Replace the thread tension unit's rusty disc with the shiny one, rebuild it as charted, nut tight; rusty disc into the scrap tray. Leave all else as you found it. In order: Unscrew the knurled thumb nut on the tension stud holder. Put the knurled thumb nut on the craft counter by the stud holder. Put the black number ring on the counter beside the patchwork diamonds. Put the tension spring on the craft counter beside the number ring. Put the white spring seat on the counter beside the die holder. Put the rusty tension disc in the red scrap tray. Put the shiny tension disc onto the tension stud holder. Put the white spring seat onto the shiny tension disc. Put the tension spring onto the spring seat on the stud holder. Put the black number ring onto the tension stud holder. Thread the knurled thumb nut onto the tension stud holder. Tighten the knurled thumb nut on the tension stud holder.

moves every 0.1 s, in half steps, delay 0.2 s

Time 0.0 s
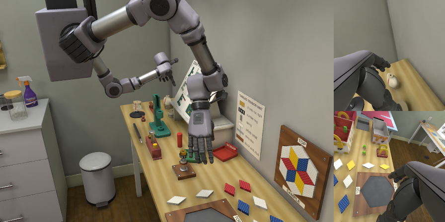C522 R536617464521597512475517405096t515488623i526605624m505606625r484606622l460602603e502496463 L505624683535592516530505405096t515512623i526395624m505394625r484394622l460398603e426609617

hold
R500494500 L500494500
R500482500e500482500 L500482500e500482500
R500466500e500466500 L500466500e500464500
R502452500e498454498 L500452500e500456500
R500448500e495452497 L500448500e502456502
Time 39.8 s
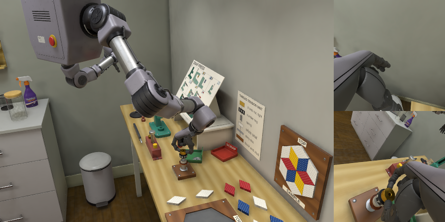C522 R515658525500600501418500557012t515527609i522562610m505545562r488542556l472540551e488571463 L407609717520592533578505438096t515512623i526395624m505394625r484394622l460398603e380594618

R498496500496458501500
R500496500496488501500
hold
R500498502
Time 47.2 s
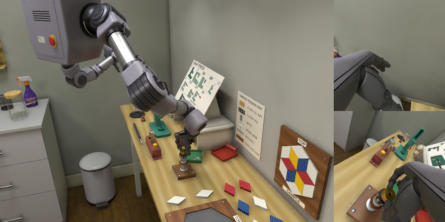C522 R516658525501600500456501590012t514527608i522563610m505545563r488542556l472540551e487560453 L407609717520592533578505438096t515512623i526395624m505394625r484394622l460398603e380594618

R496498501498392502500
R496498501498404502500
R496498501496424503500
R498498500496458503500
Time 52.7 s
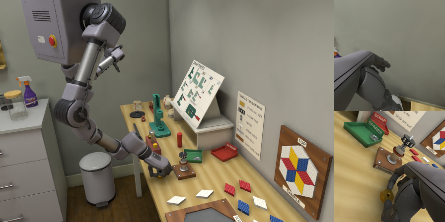C522 R490683516501600500600499498012t515526609i522562610m505545563r488543556l472541551e420582474 L407609717520592533578505438096t515512623i526395624m505394625r484394622l460398603e380594618

Rt500499500i500499500
Ri500501500
Rt500499500
Rt500499500i500501500
Rt500498500i500502500
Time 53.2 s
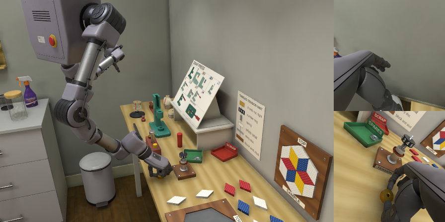C522 R490683516501600500600499498014t515525609i522563610m505545563r488543556l472541551e420582474 L407609717520592533578505438096t515512623i526395624m505394625r484394622l460398603e380594618

Rt500494500i500507500m500500501r500499501l500500501
Rt501491501i501512500m500499505r500498505l500499504
Rt501492500i501511500m500500506r500497506l501497506
Rt501497499i501506500m500500506r500498506l501498506
Rt500501499m500500506r500499505
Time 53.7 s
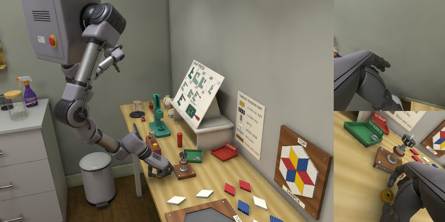C522 R490683516501600500600499498026t515517609i523572610m505544566r488541559l472540554e421582474 L407609717520592533578505438096t515512623i526395624m505394625r484394622l460398603e380594618

Rm500499505r500500504l500500502
R500494500
R500482498500498502500
R500462498m500500501
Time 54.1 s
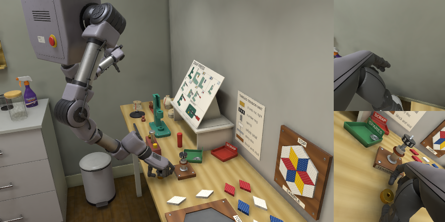C522 R490683516501600500600499498029t515516608i524576610m505544572r489540565l473538558e420582474 L407609717520592533578505438096t515512623i526395624m505394625r484394622l460398603e380594618

R504438499498494500500
R513420502498488500500
R526410508500482500500l500500501
R543412513500478500500
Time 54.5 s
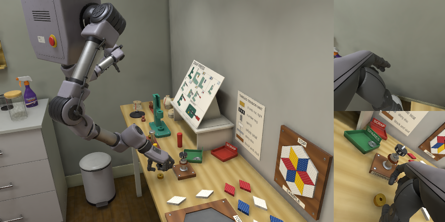C522 R490673516500600500600500501028t515517608i524576610m505544574r489540566l473538559e418579471 L407609717520592533578505438096t515512623i526395624m505394625r484394622l460398603e380594618

R560424518500476500500
R577448523500476500500
R588476527500478498500
R579504525500484498500
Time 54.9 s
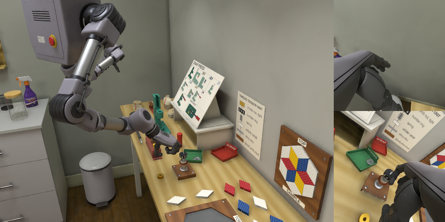C522 R500656519499600500598501518028t515517608i524576610m505544574r489540566l473538560e423574461 L407609717520592533578505438096t515512623i526395624m505394625r484394622l460398603e380594618

R558528516500492500500
R532538509500496500500
R511534504
R500522502
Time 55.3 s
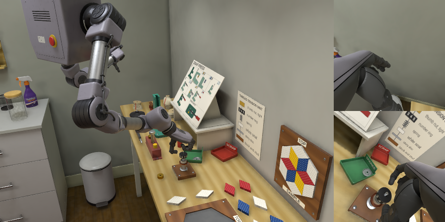C522 R515658523500600500596500528028t515517608i524576610m505544574r489540566l473538560e441578460 L407609717520592533578505438096t515512623i526395624m505394625r484394622l460398603e380594618

hold
R500502500
hold
Rt500502500
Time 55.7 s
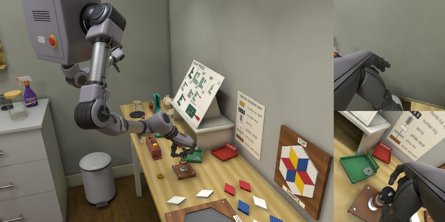C522 R516662524500600500596500528028t515517608i524576610m505544574r489540566l473538560e441580463 L407609717520592533578505438096t515512623i526395624m505394625r484394622l460398603e380594618

Rt500505500i499496500
Rt500506500i499495500
Ri499495500
Rt500503500i499495500
Rt500497500i499495500
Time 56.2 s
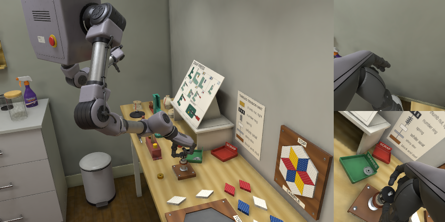C522 R516662524500600500596500528022t515521608i523573610m505544574r489540566l473538560e441580463 L407609717520592533578505438096t515512623i526395624m505394625r484394622l460398603e380594618

Rt500497500i500499500
Rt501501499i500499499m500500499l500500499
Rt501505499i500496498m500500497r500500497l500500497
Rt501506499
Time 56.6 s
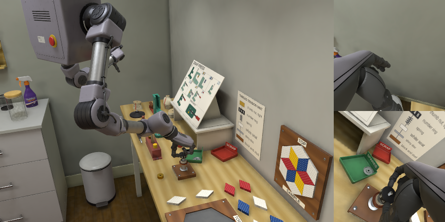C522 R516662524500600500596500528021t515520609i523568610m505544574r489540566l473538560e441580463 L407609717520592533578505438096t515512623i526395624m505394625r484394622l460398603e380594618

Rt500506499i499494498m500500497r500500497l500500498
R500490500t500506499m500500497r500500497l500500498
R500476500m500500497l500500498
R502464500t501506498i500494498m500500497r500500497l500500498
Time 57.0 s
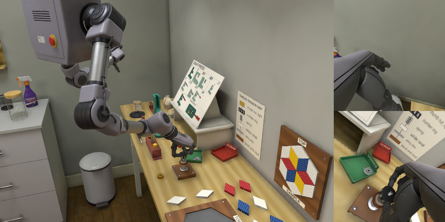C522 R516662524500600500596500528019t516522608i523568609m505544572r489540563l473538557e441580463 L407609717520592533578505438096t515512623i526395624m505394625r484394622l460398603e380594618

R502456500m500500497r500501497l500500498
R499462492i499493498m500500497l500501498
R498478480500502500500m500500497r500501498l500501498
R497502462500506500500m500500497r500501498l500501498
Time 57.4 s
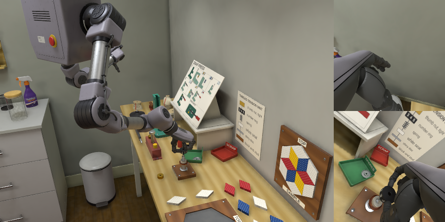C522 R516655524500600500596500528018t515523608i523568609m505544567r489540559l473538554e443577459 L407609717520592533578505438096t515512623i526395624m505394625r484394622l460398603e380594618

R497526446500510500500
R492548434500516500500
R491562428500524500500m500501499r500501499l500501499
R492572430500526500500
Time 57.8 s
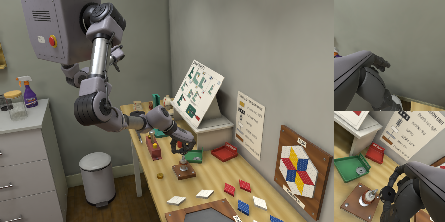C522 R516653518500600500597500525018t515523608i523568610m505544564r488542557l472539552e445571453 L407609717520592533578505438096t515512623i526395624m505394625r484394622l460398603e380594618

R495578436500526500500
R495578448500522500500
R495574462500516500500
R498560476500508500500
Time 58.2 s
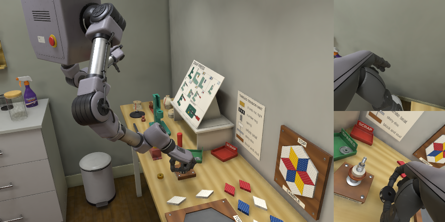C522 R514667503500600500600500509018t515523608i523568610m505545563r488543556l472540551e443572454 L407609717520592533578505438096t515512623i526395624m505394625r484394622l460398603e380594618

R500544488
R500524498
hold
R500502500
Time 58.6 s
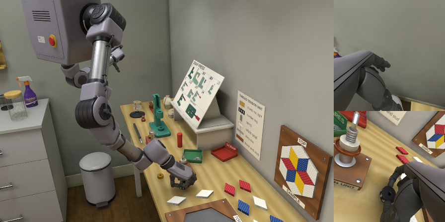C522 R514682495500600500600500499018t515523608i523568610m505545563r488543556l472540551e443578460 L407609717520592533578505438096t515512623i526395624m505394625r484394622l460398603e380594618

hold
Rt501505499
Rt501502500i500496499
Rt500500499i500500501
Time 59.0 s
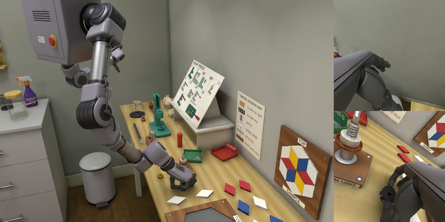C522 R513684495500600500600500499018t515523608i523568610m505545563r488543556l472540551e443579460 L407609717520592533578505438096t515512623i526395624m505394625r484394622l460398603e380594618

Rt500499500i500501500
hold
Rt500499500i500501499
Rt500498500i500501500
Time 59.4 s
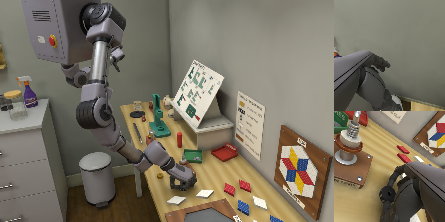C522 R514684495500600500600500499020t515522608i523569611m505545563r488543556l472540551e443579460 L407609717520592533578505438096t515512623i526395624m505394625r484394622l460398603e380594618

Rt500495501i501504500
Rt500496500
Rt500499500m500499504r500499504l500499503
Rm500499506r500499505l500499504
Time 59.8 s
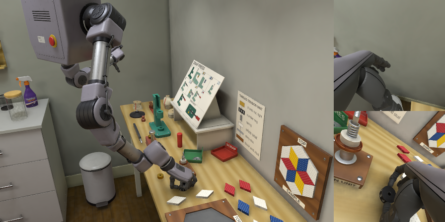C522 R514684495500600500600500499023t515520609i523571610m505545563r488543556l472540551e443579460 L407609717520592533578505438096t515512623i526395624m505394625r484394622l460398603e380594618

R500490500m500500506r500499505l500499504
R500476500m500500506r500499505l500499504
R502460510500498500500m500500505r500499505l500499504
R503448526500494500500m500499504r500499504
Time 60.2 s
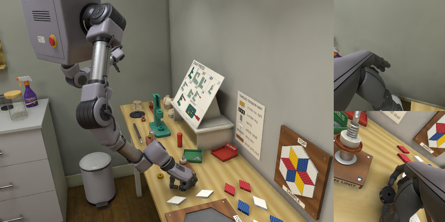C522 R514683496500600500600500499025t515518609i523574610m505544568r488542560l473539555e443579460 L407609717520592533578505438096t515512623i526395624m505394625r484394622l460398603e380594618

R504440548500486500500l500499502
R505440562500478500500m500500501
R507442572500472500500
R508448578500470500500
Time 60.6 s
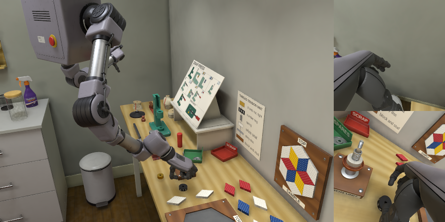C522 R514673501500600500600500504025t515519609i523574610m505543574r489540566l473538559e443575456 L407609717520592533578505438096t515512623i526395624m505394625r484394622l460398603e380594618

R508460578500474500500
R506476568500484500500
R502496548500492500500
R500516524500496500500
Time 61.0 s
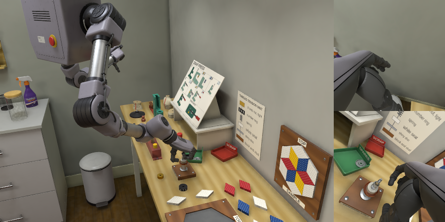C522 R515662517500600500597500524025t515519609i523574610m505543574r489540566l473537559e443576457 L407609717520592533578505438096t515512623i526395624m505394625r484394622l460398603e380594618

R499528508
R500528502
R500520500
hold
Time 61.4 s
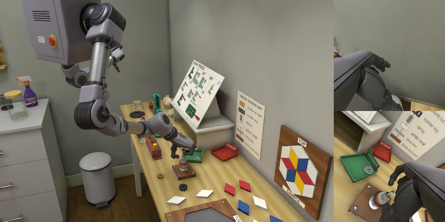C522 R516664524500600500596500528025t515519609i523574610m505544574r489540566l473537559e441581464 L407609717520592533578505438096t515512623i526395624m505394625r484394622l460398603e380594618

hold
Rt500501500i500499500
Rt500505500i499496500
Rt500506500i499495500
Ri499495500
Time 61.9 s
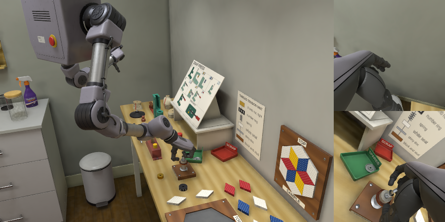C522 R516666524500600500596500528025t515519609i523574610m505544574r489540566l473537559e440582465 L407609717520592533578505438096t515512623i526395624m505394625r484394622l460398603e380594618

Ri499494500
Ri499494500
Rt500501500i499494500
Rt500502500i499494500
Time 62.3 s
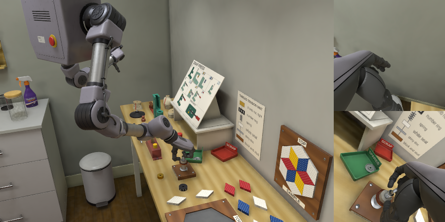C522 R516666524500600500596500528017t515524609i523568610m505544574r489540566l473537559e440582465 L407609717520592533578505438096t515512623i526395624m505394625r484394622l460398603e380594618

Rt500503500i499494500
Rt500504500i499494500
Rt500504500i499494500
Rt500504499i499494499
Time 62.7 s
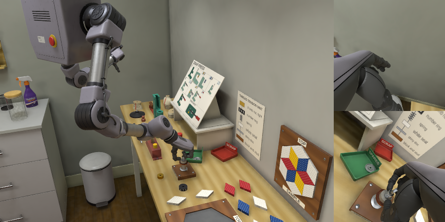C522 R516666524500600500596500528010t515527609i522559610m505544574r489540566l473537559e440582465 L407609717520592533578505438096t515512623i526395624m505394625r484394622l460398603e380594618

Rt500504500i500500499
Rt500500499i500498498
Rt501502499i500495497m500500499r500500499l500500499
Rt501504498i499492496m500500497r500500497l500500497
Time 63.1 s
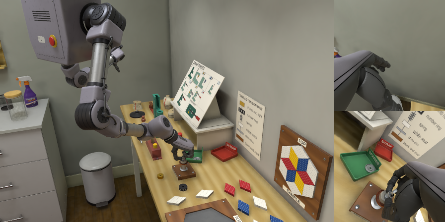C522 R516666524500600500596500528004t515531609i522555611m505544574r489540566l473537559e440582465 L407609717520592533578505438096t515512623i526395624m505394625r484394622l460398603e380594618

hold
R500492498t500505498m500500497r500500497l500500497
R500478498m500500497r500500497l500500498
R498466498m500500497l500500498
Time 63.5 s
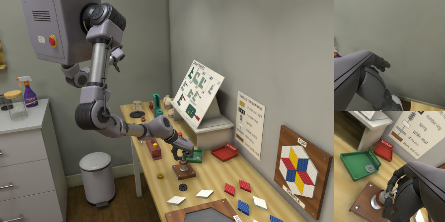C522 R516666524500600500596500528003t515531608i522555610m505544571r489540563l473537557e440582465 L408609717520592533578505438096t515512623i526395624m505394625r484394622l460398603e380594618

R498458500t501504499i499494497m500500497r500500497l500500498
R498456498t501502499i499495498m500500497r500501497l500501498
R500456498t501503499r500501498
R499464494t501502500r500501500l500501500
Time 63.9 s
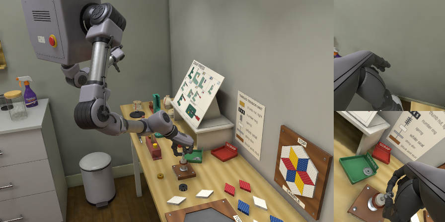C522 R516661524500600500596500528003t515531608i522555610m505544568r489540560l473537555e441580462 L408609717520592533578505438096t515512623i526395624m505394625r484394622l460398603e380594618

R500474490i500496498m500500501r500500501
R500498478500504500500t501503499r500500502l500500501
R502524465500508500500i500497498m500500502l500500501
R500550455500516500500
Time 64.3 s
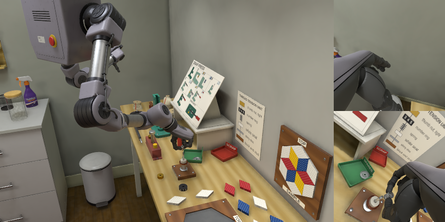C522 R516652522500600500596500528004t515530609i521554610m505544566r488541559l473539553e444575456 L407609717520592533578505438096t515512623i526395624m505394625r484394622l460398603e380594618

R499566449500522500500
R498576454500526500500
R499582458500528500500
R500580465500526498500
